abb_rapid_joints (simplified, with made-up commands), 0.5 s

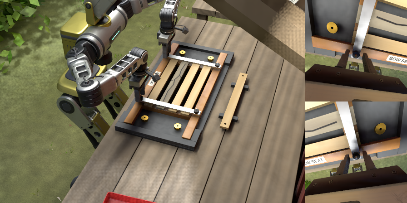R joints 109 55 -98 136 -77 88 -100, 296 -176 916, 0 0 -100, -1 -100 0, 40. L joints 104 52 -93 135 102 -90 82, 297 163 916, 0 0 -100, 0 -100 0, 40. Torso joints 322. Base. Camera 864 -1477 2130, -27 70 -66, 93 36 -1
T_ROB_R: MoveAbsJ [108.9,55.4,-98.1,136.2,-77.1,87.6,-99.8], v10, fine, tool0;
T_ROB_R: g_MoveTo 39.7;
T_ROB_L: MoveAbsJ [103.8,52.4,-92.9,135.4,101.9,-89.7,82.5], v10, fine, tool0;
T_ROB_L: g_MoveTo 39.7;
Set_torso [321.9];
Set_base [0.0,0.0,0.0];

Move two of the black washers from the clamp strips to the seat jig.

T_ROB_R: MoveAbsJ [108.8,55.5,-98.2,136.2,-77.2,87.5,-99.9], v10, fine, tool0;
T_ROB_R: g_MoveTo 0.0;
T_ROB_L: MoveAbsJ [103.8,52.5,-92.9,135.4,101.9,-89.7,82.4], v10, fine, tool0;
T_ROB_L: g_MoveTo 6.3;
